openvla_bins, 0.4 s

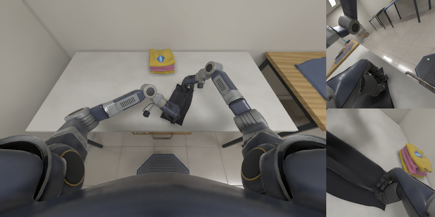R 166 -123 759, 7 53 84, -88 -37 30, 9, tips 15 34 125, 21 58 125, 4 58 125, -12 55 122, -28 57 110. L 55 66 650, 13 53 84, -92 -24 30, 6, tips 15 -34 125, 21 -54 126, 4 -54 126, -13 -50 121, -28 -57 109. Base. Head 0 60. Camera 1415, 0 -50 -87

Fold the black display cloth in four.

125 127 129 128 130 127 0 128 133 128 128 123 128 128 123 128 128 123 128 128 124 128 125 127 129 126 130 127 0 128 123 127 128 131 127 128 133 128 128 129 129 129 133 128 128 128 128 128 128
